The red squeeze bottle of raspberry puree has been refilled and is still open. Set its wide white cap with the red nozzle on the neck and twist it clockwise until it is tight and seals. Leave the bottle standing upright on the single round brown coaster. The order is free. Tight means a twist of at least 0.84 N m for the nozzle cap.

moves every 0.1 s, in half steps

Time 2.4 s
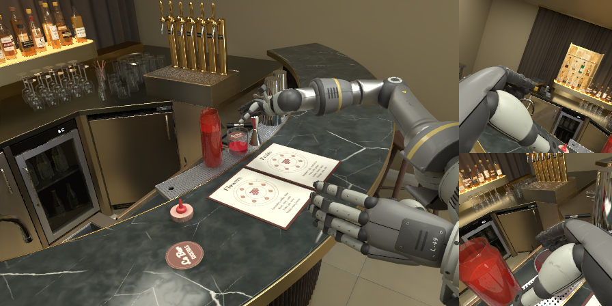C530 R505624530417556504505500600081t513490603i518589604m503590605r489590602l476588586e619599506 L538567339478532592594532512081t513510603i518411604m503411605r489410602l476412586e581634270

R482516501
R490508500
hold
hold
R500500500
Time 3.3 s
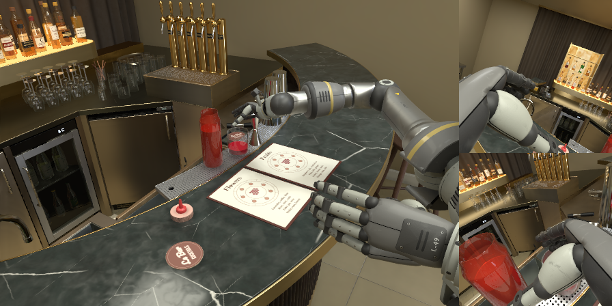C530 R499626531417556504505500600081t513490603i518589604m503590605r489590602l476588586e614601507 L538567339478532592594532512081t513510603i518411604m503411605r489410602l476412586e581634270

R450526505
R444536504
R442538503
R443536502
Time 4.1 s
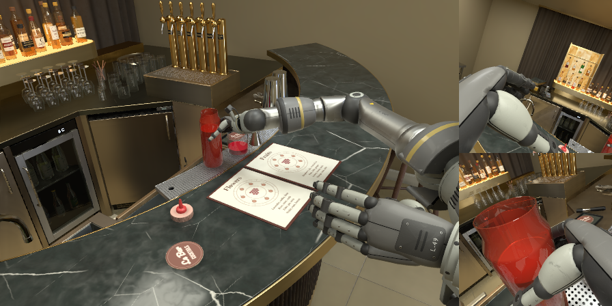C530 R479639532417556505506499600081t513490603i518589604m503590605r489590602l476588586e593609504 L538567339478532592594532512081t513510603i518411604m503411605r489410602l476412586e581634270

hold
hold
hold
Rt500503501m500497500r500497500l500498501
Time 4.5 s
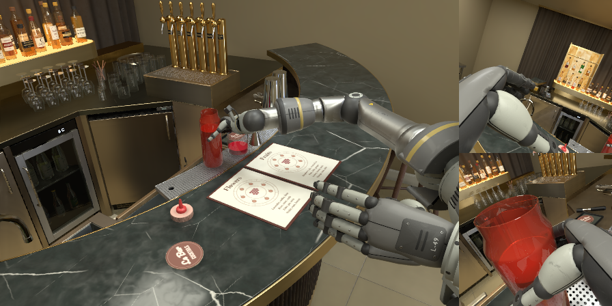C530 R479639532417556506506499600081t513490603i518590604m503590605r489590602l476588586e592609504 L538567339478532592594532512081t513510603i518411604m503411605r489410602l476412586e581634270

Rt500505501m500495500r500495500l500497502
Rm500495500r500495500
Rt500504500m500495500r500495500
Rt500505500m500495500r500495500l500497502
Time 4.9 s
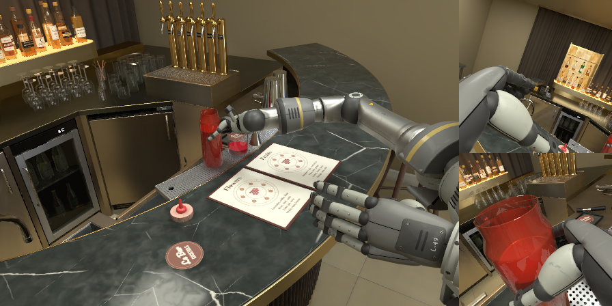C530 R479639532417556505506499600078t513496604i518590604m503583605r490583602l476585588e592609504 L538567339478532592594532512081t513510603i518411604m503411605r489410602l476412586e581634270

Rt500505500m500495500r500495500l500496502
Rt500505500m500495500r500495500
Rt500505500m500501500r500495500l501497501
Rt500508501i500496501m500498500r500501500l500499500
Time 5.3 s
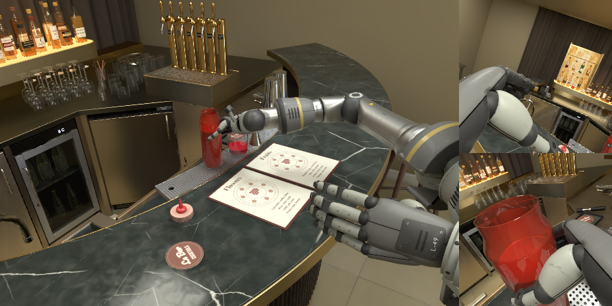C530 R479639532417556506506499600074t513500604i518589604m503582605r490578602l477580590e592609504 L538567339478532592594532512081t513510603i518411604m503411605r489410602l476412586e581634270

Rt501522500i500488503m500494500r500501500
Rt502535496i500482504m500488500r500499500l500501500
Rt502537494i500484503m500487499r500494500
R500498502t502538493i500484503m500485499r500493500l500499501
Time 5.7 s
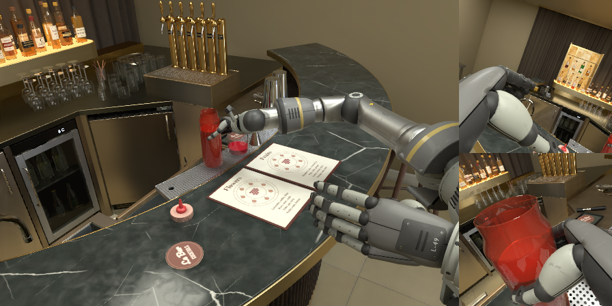C530 R479639532417556505506500600067t513502605i517584606m503581605r489578602l477581589e592609504 L538567339478532592594532512081t513510603i518411604m503411605r489410602l476412586e581634270

R498492502r500493500l500498501
R498480500r500495500
R500464500m501487499r501497500
R503450495
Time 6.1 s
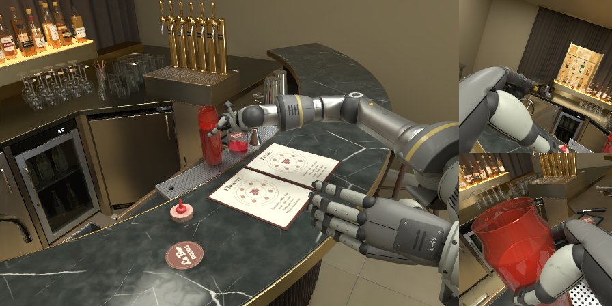C530 R479634532417556505506500600068t510501605i517583606m503580605r489578602l476579590e592609504 L538567339478532592594532511081t513510603i518411604m503411605r489410602l476412586e581634270

R504440489500498502500t506540493i500486502
R500438478500494502500
R497446462500490500500
R495458440500486500500i499488502r500495501
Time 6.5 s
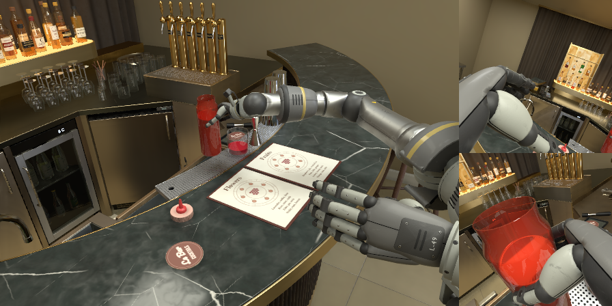C530 R478623525417556501501500600067t511502605i517582606m503581605r490578602l476579590e593608504 L538567339478532592594532511081t513510603i518411604m503411605r489410602l476412586e581634270

R492468422500482500500
R489478410500478500500r500494501
R488488401500476500500
R489494396500476500500
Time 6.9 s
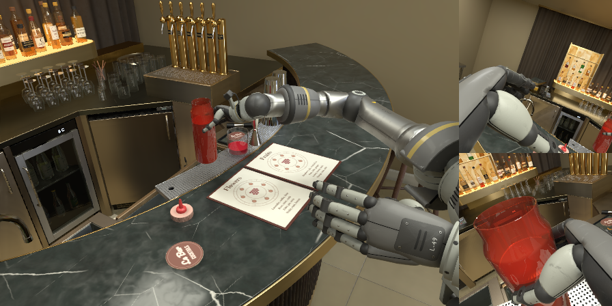C530 R476620505418556487484500599067t512502605i516583606m503581605r489578602l476579590e592608504 L538567339478532592594532511081t513510603i518411604m503411605r489410602l476412586e581634270

R489494396500474500500
R489494396500474500500
R489496394500474500500
R487496395500474500500
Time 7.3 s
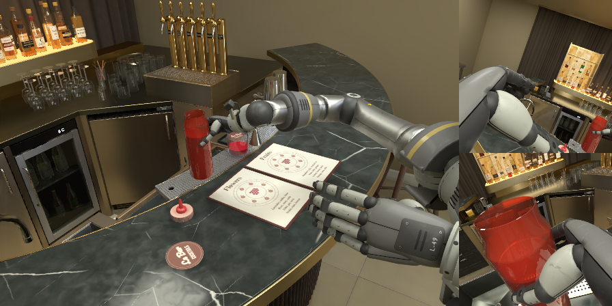C530 R473620484422556474468500595067t512502605i516583606m503581605r489578602l476579590e588609502 L538567339478532592594532511081t513510603i518411604m503411605r489410602l476412586e581634270

R487494395498474500500
R489494394498474500500e463506487
R489496396500474500500e460502483
R487496397500474500500
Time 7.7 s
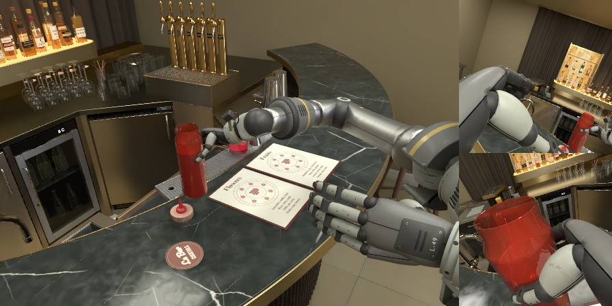C530 R470619458429556457448500585067t512502605i516583606m503581605r489578603l476579590e580611499 L538567339478532592594532512081t513510603i518411604m503411605r489410602l476412586e581634270

R487498397500474500500
R489502398500476500500
R490506402500478502500
R489514408500480502500
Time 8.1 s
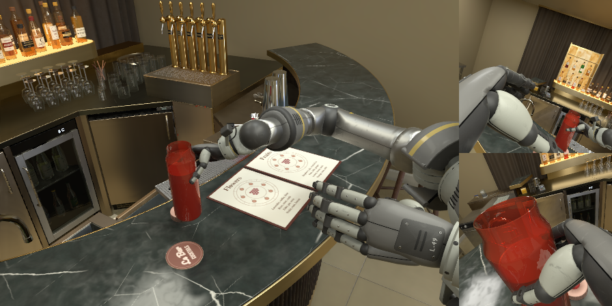C530 R468621435438556445434500575067t512502605i516583606m503581605r489578603l476579590e570613493 L538567339478532592594532512081t513510603i518411604m503411605r489410602l476412586e581634270

R491524416500484500500
R491534428500488500500e467514474
R493540442498490500500i501488502e476510480
R496536458498492500500
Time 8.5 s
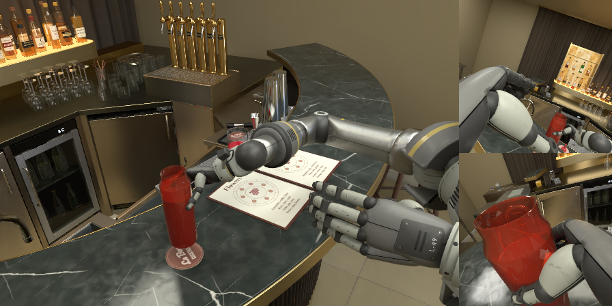C530 R466629420443556439427500568067t512502605i517583606m503581605r489578603l476579590e563617488 L538568339478532592594532512081t513510603i518411604m503411605r489410602l476412586e581634270

R499532474500496500500
R501522486
R501516496
R502506500
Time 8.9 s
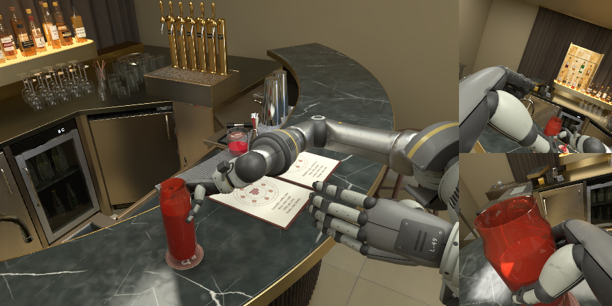C530 R465634418444556439426500568067t512502605i517583606m503581605r489578603l476579590e561619486 L538567339478532592594532512081t513510603i518411604m503411605r489410602l476412586e581634270

hold
hold
hold
Rt505539493i500490502m501486500
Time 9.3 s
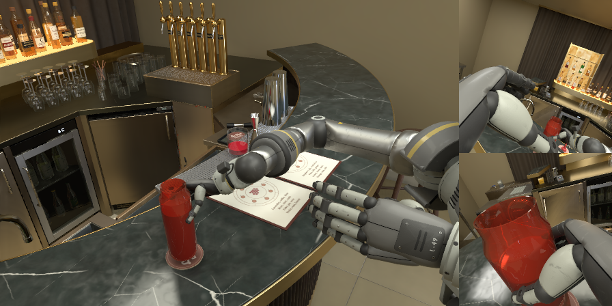C530 R465635418444556439426500568067t512502605i517583606m503581605r489578603l476579590e561619486 L538567339478532592594532512081t513510603i518411604m503411605r489410602l476412586e581634270

hold
hold
hold
R504498501
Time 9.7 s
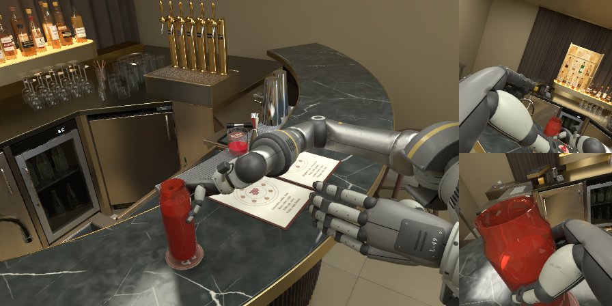C530 R466635418444556439426500568067t513502605i517584606m503581606r489578603l476579590e561619486 L538567339478532592594532511081t513510603i518411604m503411605r489410602l476412586e581634270

R505502503
R505506505498498502500
R505506505
R505506505
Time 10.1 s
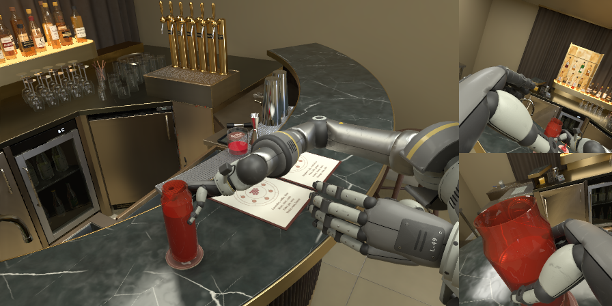C530 R466636419444555438426500567067t513502605i517584606m503581606r489578603l476579590e563620487 L538567339478532592594532511081t513510603i518411604m503411605r489410602l476412586e581634270

R505506503
R502508500500500502500
R502508500
R502506500
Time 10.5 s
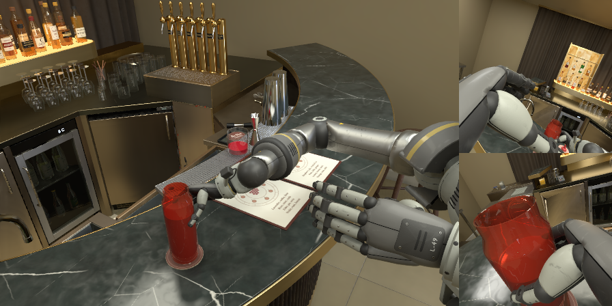C530 R466638419443554438426499567067t513502605i517584606m503581606r489578603l476579590e563621487 L538567339478532592594532511081t513510603i518411604m503411605r489410602l476412586e581634270

R502504502t502539493i500489502
hold
R500496500
hold
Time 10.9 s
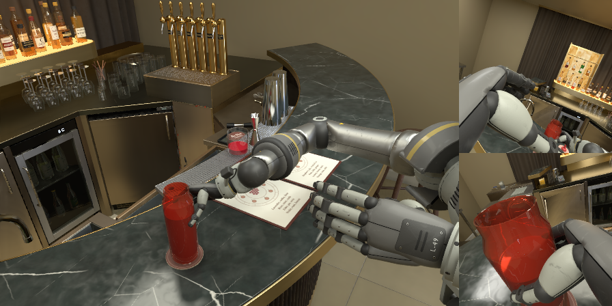C530 R466638419444555438426499567067t513502605i517583606m503581606r489578603l476579590e563621487 L538568339478532592594532512081t513510603i518411604m503411605r489410602l476412586e581634270

hold
hold
hold
hold
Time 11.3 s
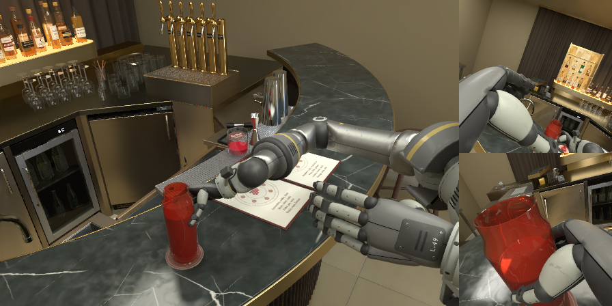C530 R466638419444555438426499567067t513502605i517583606m503581606r489578603l476579590e563621487 L538567339478532592594532512081t513510603i518411604m503411605r489410602l476412586e581634270

R500500500t501520499i500495501m500493500r500497500
Rt501500500i500499500m500499500r500499500
Rt500499500i500501500m500501500r500501500l500501500
hold
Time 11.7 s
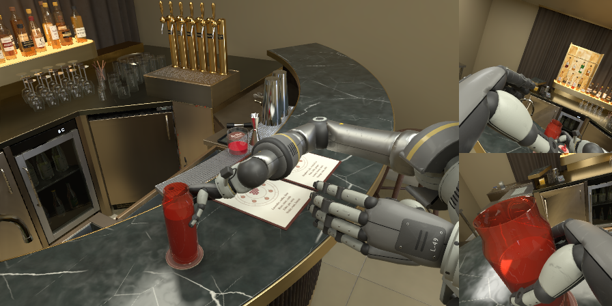C530 R466638419443555438426499567072t513499604i517585605m503582605r489579602l476579590e563621487 L538567339478532592594532512081t513510603i518411604m503411605r489410602l476412586e581634270

R502500500t500501500i500501500m500501500r500502500l500502499
Rt500501500m500502500r500502500 L500500500
R507500505t500496500i500501500m500505500r500506500l500505498 L494504503
R512496512t500489498i500502499m500507500r500509500l500506497 L489508508500498498500
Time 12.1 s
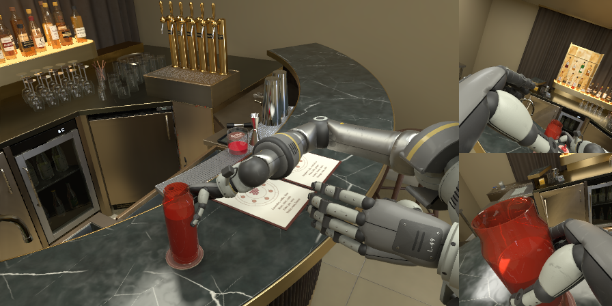C530 R467638419444555438426499567077t513497604i517587605m503585606r489583603l477581589e564621488 L537568339478532592594532512081t513510603i518411604m503411605r489410602l476412586e581634270

R521492525i501503499r500508500l500507497 L481514516497498496500
R529490535502500498500t500494499m501503500l500506497 L469520522497498494500
R530488541506498497500r501502500 L459530530497496492500
R527488546509494496500 L448536536497496492500
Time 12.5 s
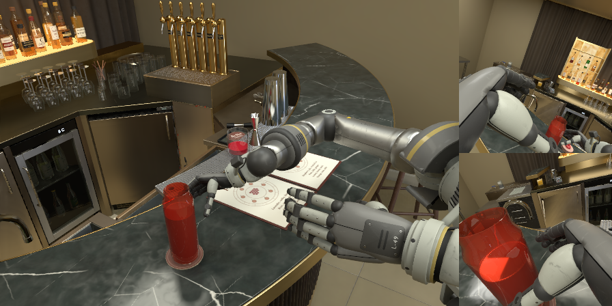C530 R473636426444556439426499567081t513488603i518589604m503590606r489590603l477588586e570618493 L531572344478535591595528513081t513510603i518411604m503411605r489410602l476412586e579635273

R516490544513492494500 L439542542496496491500
R505490540517490491500t500501500 L433548545496494489500
R492494534522488488500 L431548545496494489500
R483498532524488485500 L431548547494494489500e472510544
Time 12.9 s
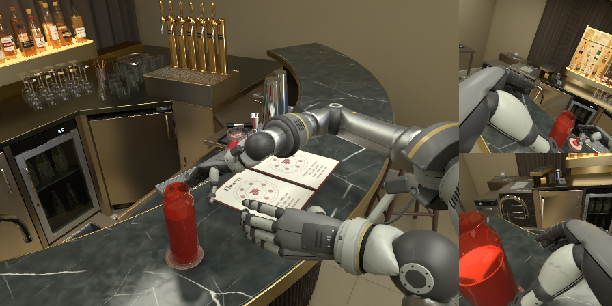C530 R474634436454569444420495560081t513490603i518589604m504590606r490590603l477588586e575614496 L515584354477540589597520516081t513510603i518411604m503411605r489410602l476412586e574637280

R481498528524486485500 L430548548494494489500
R481498528526486487500 L430548550496494489500
R482502526526486487500 L431548547496494489500
R482506526526486487500 L433548547494494489500
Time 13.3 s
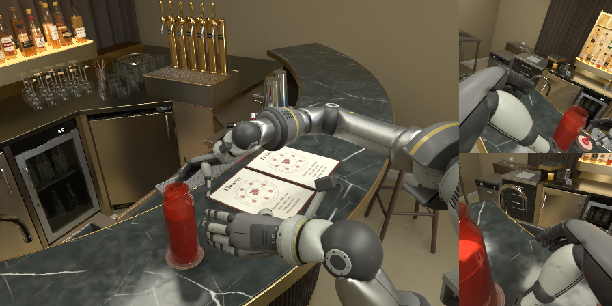C530 R471635441466581453414494551081t513490603i518589604m504590606r490590603l477588586e571613494 L502593364478544587597513519081t513510603i518411604m503411605r489410602l476412586e568638290

R480510526528486487500 L431548547494494491500
R482514526528486485500 L431548547496494491500
R482516526526488485500 L434550549496496489500e478480535
R482518524526488487500 L436548551496496489500e479458518
